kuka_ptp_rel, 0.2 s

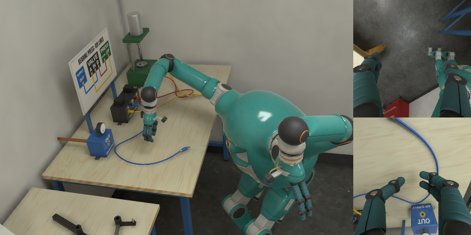R joints -32 123 76 117 108 -88 10, 423 -301 927, 6 -6 -100, 75 67 0, 30, tips 0 -24 146, 12 24 147, -12 23 147. L joints 47 142 -8 69 -46 115 -99, 346 516 1185, 0 0 -100, 0 -100 0, 126, tips 0 75 145, 12 -74 147, -12 -74 147. Torso joints 349. Base. Camera 900 1056 1989, -34 -75 -56, -88 47 -10

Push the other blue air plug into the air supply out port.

R: PTP_REL {A1 1.78, A2 0.95, A3 -1.16, A4 2.22, A5 0.88, A6 -0.81, A7 18.03}
R: GRIP(30.1)
